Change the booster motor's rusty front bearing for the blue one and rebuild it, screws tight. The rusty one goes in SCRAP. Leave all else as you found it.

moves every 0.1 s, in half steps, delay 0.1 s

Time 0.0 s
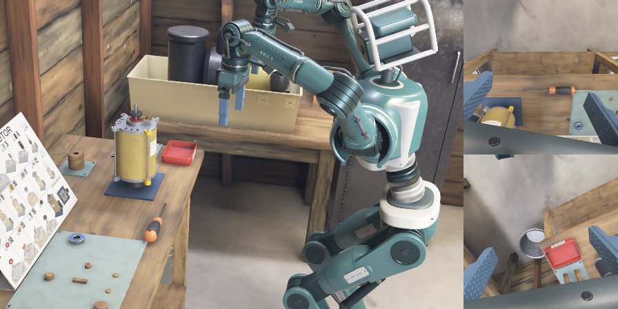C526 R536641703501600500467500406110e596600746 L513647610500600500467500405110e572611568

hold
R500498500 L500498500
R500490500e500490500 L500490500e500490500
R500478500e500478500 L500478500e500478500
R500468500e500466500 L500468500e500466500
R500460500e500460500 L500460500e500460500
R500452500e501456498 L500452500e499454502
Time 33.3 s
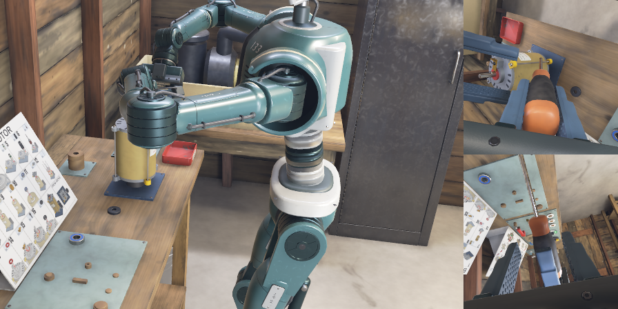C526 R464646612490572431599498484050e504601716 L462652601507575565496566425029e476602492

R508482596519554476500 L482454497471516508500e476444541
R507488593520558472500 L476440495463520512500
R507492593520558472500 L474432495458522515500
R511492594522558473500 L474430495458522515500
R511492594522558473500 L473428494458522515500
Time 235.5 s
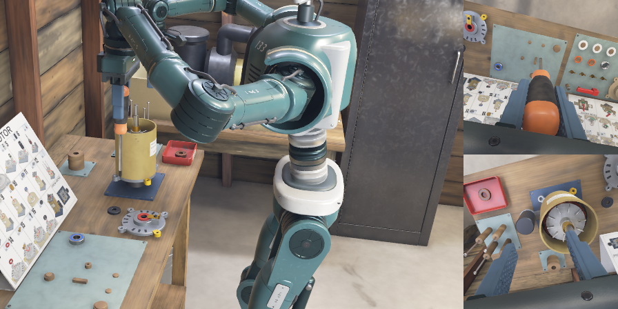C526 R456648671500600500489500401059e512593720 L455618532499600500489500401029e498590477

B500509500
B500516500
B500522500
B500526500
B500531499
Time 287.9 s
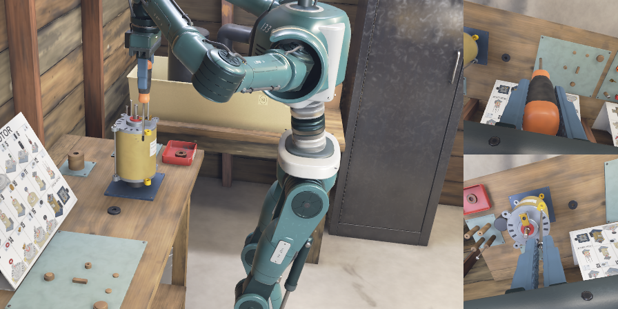C526 R456626646500600500489500401007e486577714 L460620582499600500489500401029e504591526

R502532499
R502530499
R500524500
R500518500
R500514500
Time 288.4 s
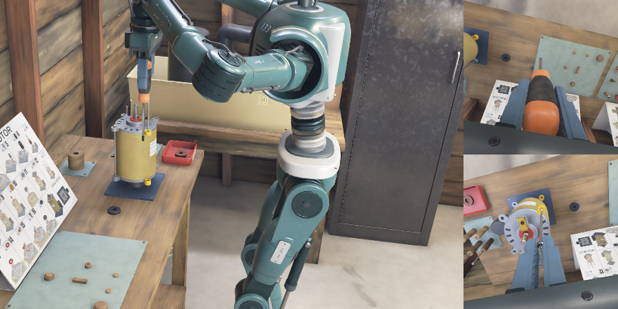C526 R456633645500600500489500401007e485580714 L460620582499600500489500401029e504591526

R500508500
hold
hold
hold
R500508500
R500520500
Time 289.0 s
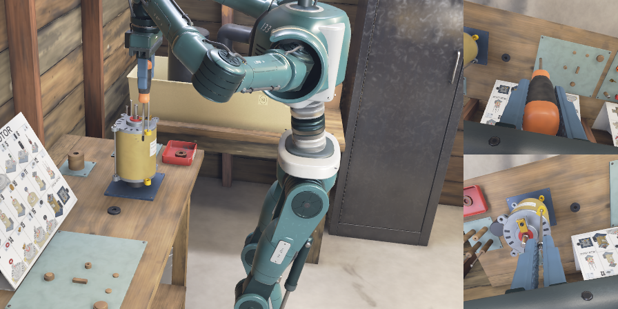C526 R456635645500600500489500401007e484582714 L460620582499600500489500401029e504591526

R500538500
R500554500
R500562500e494524500
R500562500e496522501
R500544500
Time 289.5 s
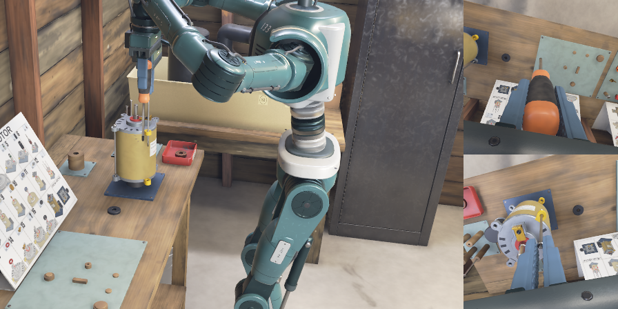C526 R456648645500600500489500401007e483587715 L460620582499600500489500401029e504591526

R502528501
R502512501
R500504500
hold
hold
R499504502
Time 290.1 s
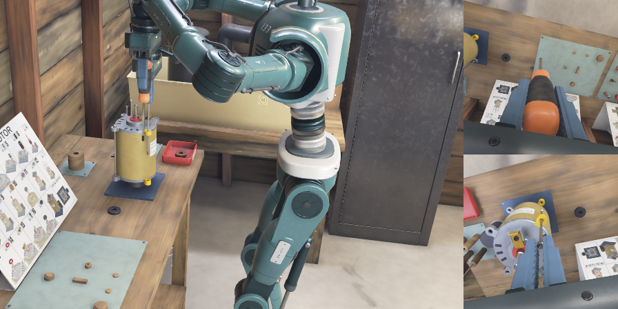C526 R456653645500600500489500401007e482590715 L460620582499600500489500401029e504591527

R498512501
R498526501
R500540500
R500558500
R500570500
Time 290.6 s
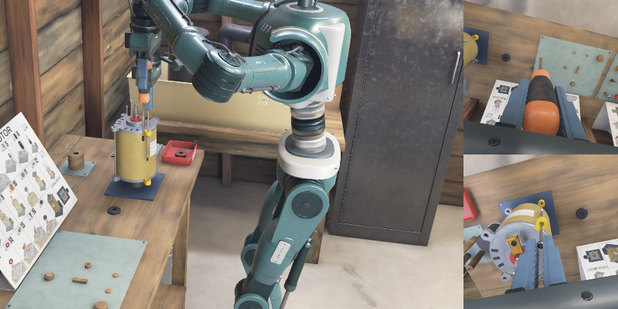C526 R456660646500600500489500401007e482592715 L460620582499600500489500401029e504591527

R502566501
R502554501e497522495
R500540500
R500526500
R500514500499508502500
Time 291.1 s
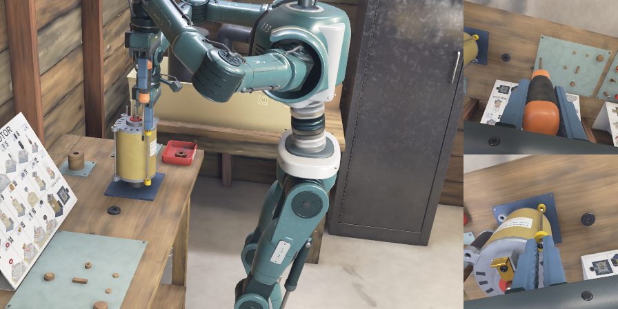C526 R456674646500600500489500401007e481600713 L460620582499600500489500401029e504591526

R500506500499516502500
R500506500500526500500
R500506500500532500500
R500506500500530500500
R500504500500522500500
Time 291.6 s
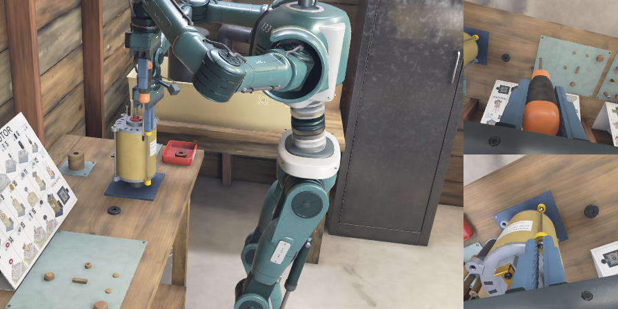C526 R456674646500600500470500405007e481601713 L460620582499600500489500401029e504591526

R500500500500514500500
R500496500
R500494500
hold
hold
R500494500500500500518
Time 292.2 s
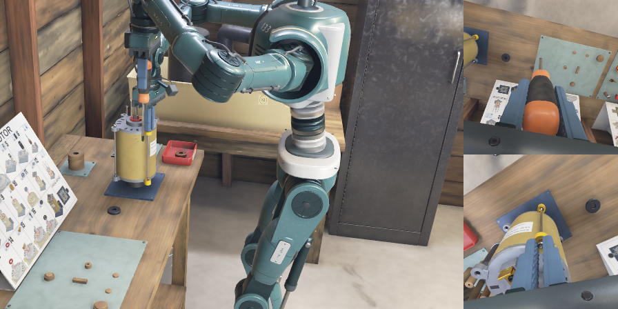C526 R456674646500600500462500408007e481601714 L460620582499600500489500401029e504591526

hold
hold
hold
hold
hold
R500494500
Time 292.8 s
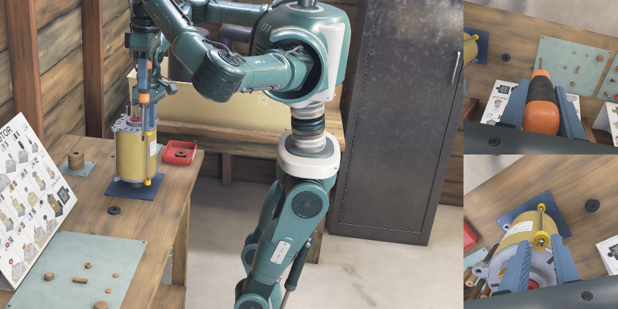C526 R456674646500600500462500408025e481600714 L460620582499600500489500401029e504591526

R500484500
R500462500
R500436500e505462505
R497418510500498500500e507450510
R490412528500496500500
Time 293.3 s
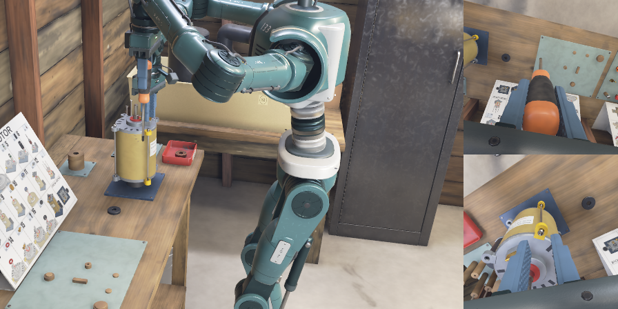C526 R456664646500600500462500407025e481596714 L460620582499600500489500401029e504591526

R480432555501494498500
R469464581501492498500
R465490596501490498500
R463498602500488500500
R463500600500488500500e522500560
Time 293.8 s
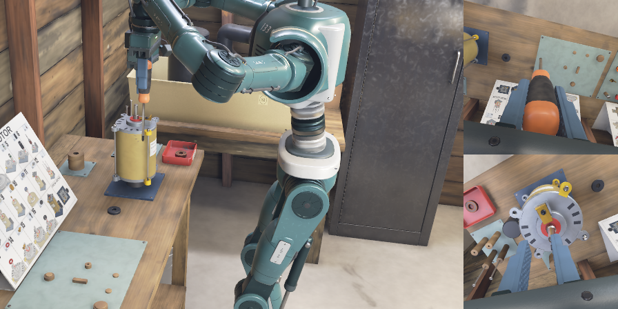C526 R449652664500600500469500405025e485590727 L460620582499600500489500401029e504591527

R462500599500488500500
R462500599500488500500
R463500602502488499500
R463500600501490498500
R464500598500490500500
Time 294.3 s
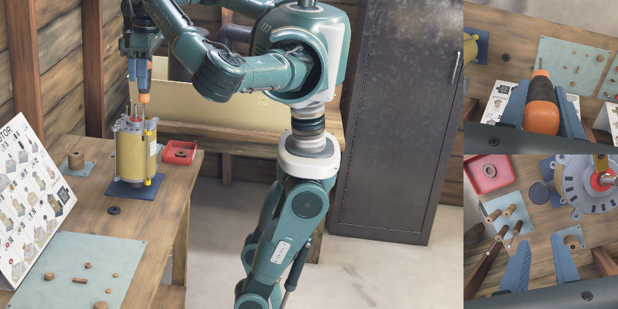C526 R438652690500600500480500402025e491592742 L460620582499600500489500401029e504591526

R464508598500488500500e517504528
R463520594502488501500
R471546573502492501500
R484578541500496500500
R493598517500498500500
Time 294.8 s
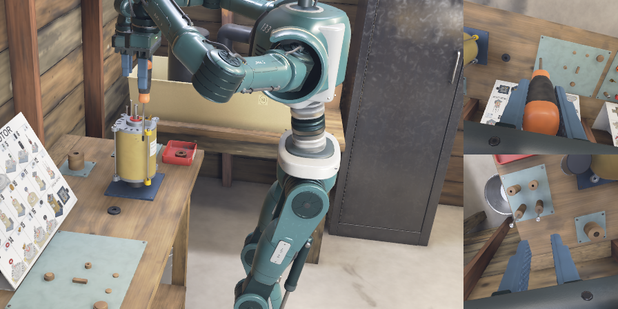C526 R429659713500600500488500401025e494595748 L460620582499600500489500401029e504591527

R498598506
R500586500
R500568500e496524493
R500552500e496518493
R501538498
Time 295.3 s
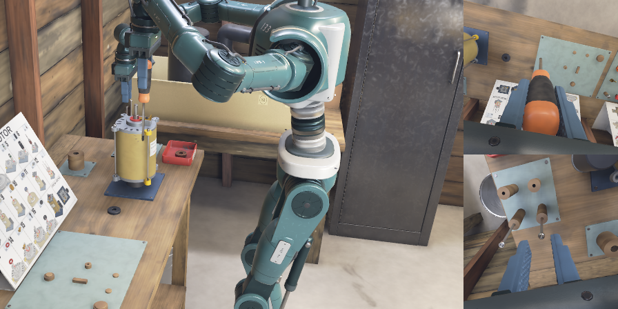C526 R429681714500600500489500401025e493606747 L460619582499600500489500401029e504591527

R501524498
R500508500
hold
R500500500500500500475
hold
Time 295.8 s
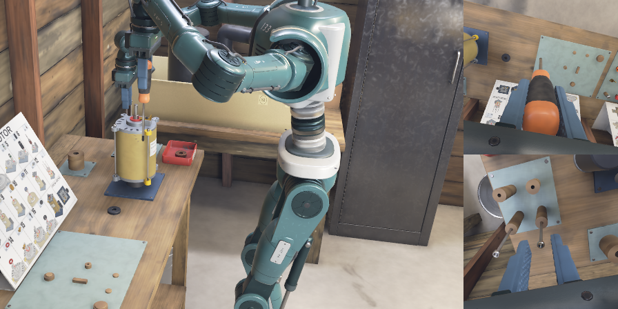C526 R429685714500600500489500401025e493609746 L460620582499600500489500401029e504591526

R500500500
hold
hold
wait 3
R500488500
R500472500
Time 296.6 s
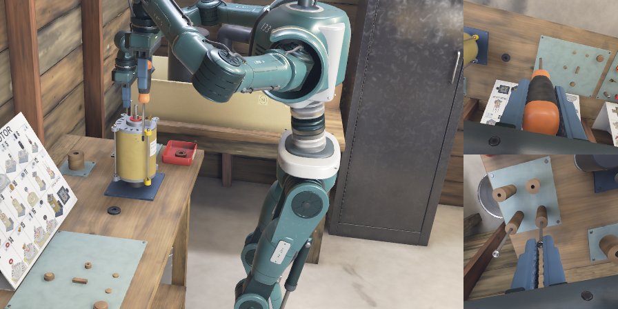C526 R429685714500600500489500401007e493609746 L460620582499600500489500401029e504591526

R500448500
R500426500
R500408500
R500398500500500500500e507450506
R500396500e506446502
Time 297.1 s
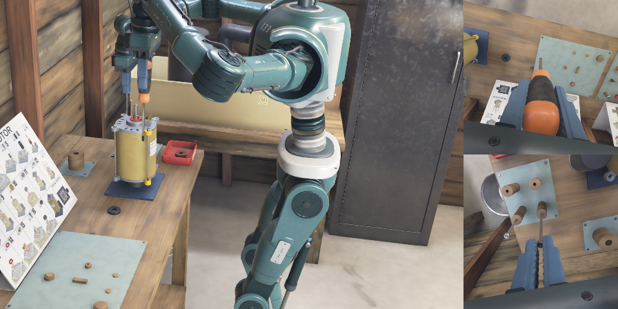C526 R429670714500600500489500401007e494602749 L460620582499600500489500401029e504591526

R500396500e505448497
R500394500
R501394498
R501394496
R504398493
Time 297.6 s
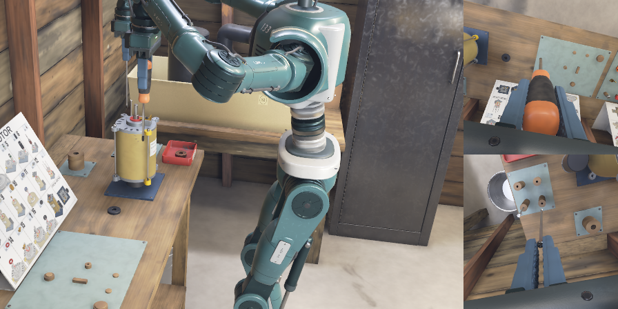C526 R429642714500600500489500401007e495589748 L460620582499600500489500401029e504591527

R518414472e506456487
R536432448
R548462426
R555486416
R558500412
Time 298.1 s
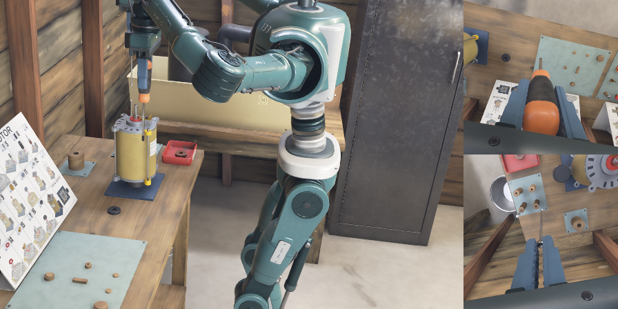C526 R436622704500600500489500401007e497580745 L460620582499600500489500401029e504591527

R558502412e496484484
R558502412
R556500414
R552504419
R547508430
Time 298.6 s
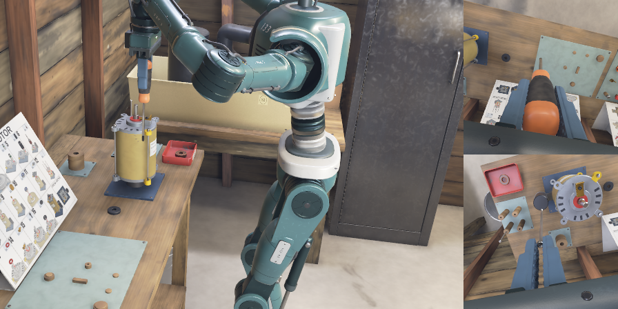C526 R451622681500600500489500401007e495576741 L460620582499600500489500401029e504591527

R533514451
R518516474
R505512491
hold
hold
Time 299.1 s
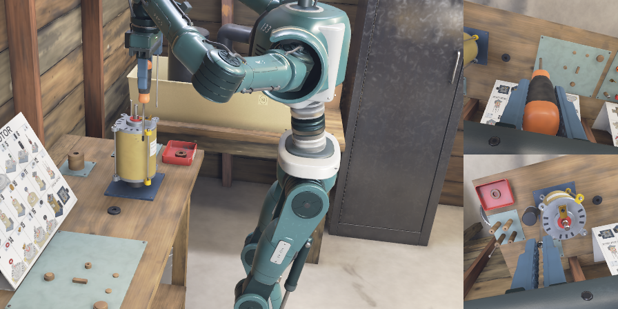C526 R459625670500600500489500401007e493576736 L460620582499600500489500401029e504591527

hold
R499510502
R499522502
R499530502e499504502
R500532500e499504502
R500528500e497510503
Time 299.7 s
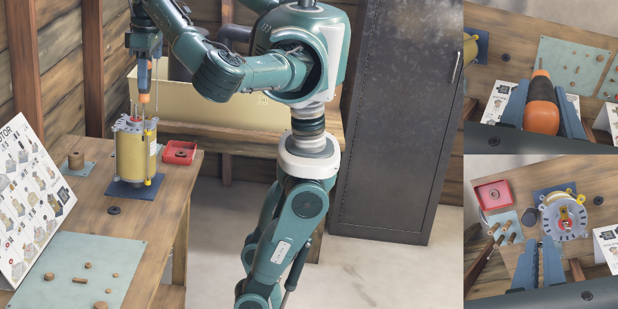C526 R458629670500600500489500401007e493577737 L460620582499600500489500401029e504591527

R500524500
R500518500
R500514500
hold
hold
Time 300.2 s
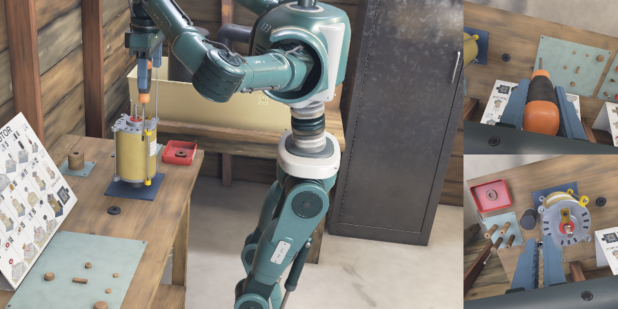C526 R458635670500600500489500401007e492580737 L460620582499600500489500401029e504591526

R500500500
hold
R500502500
R500508500
R500520500
R500538500
R500554500
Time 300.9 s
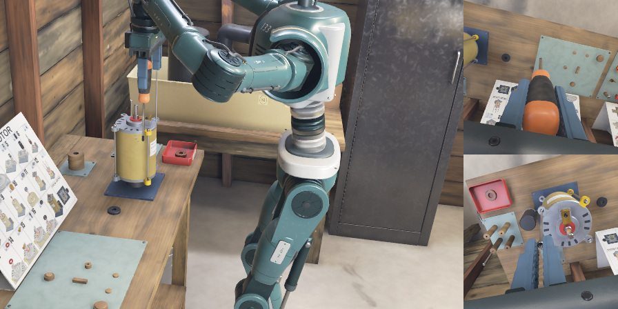C526 R458637670500600500489500401007e491581737 L460620582499600500489500401029e504591526

R499562502
R499560502499500502500
R500546500
R500528500
R500512500
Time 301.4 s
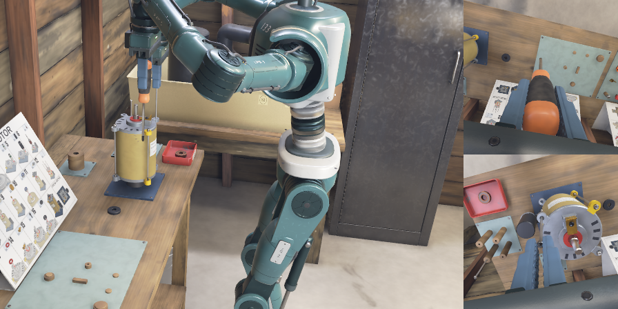C526 R458651670500600500489500401007e490588738 L460620582499600500489500401029e504591526

hold
R500500500
hold
R500502500
R500510500
R500522500e497502495
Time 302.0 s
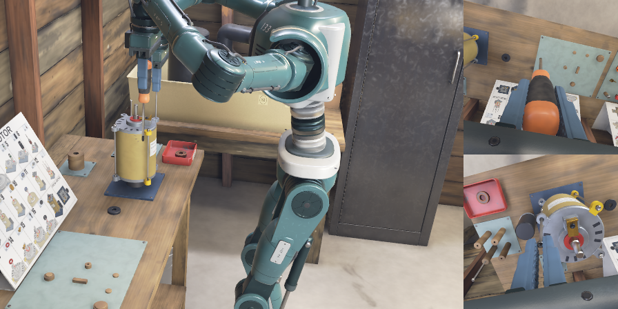C526 R458653670500600500489500401007e489589738 L460620582499600500489500401029e504591526

R500544500
R498564499
R500576500
R500574500
R500556500
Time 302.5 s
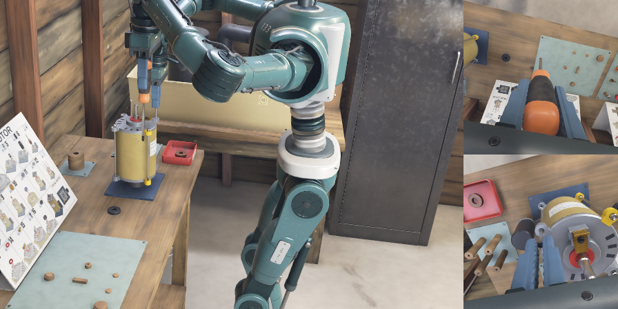C526 R458668670500600500489500401007e488595737 L460620582499600500489500401029e504591526

R500538500
R500518500500508500500
R500506500502516501500
R500504500500526500500e499492496
R500504500500532500500
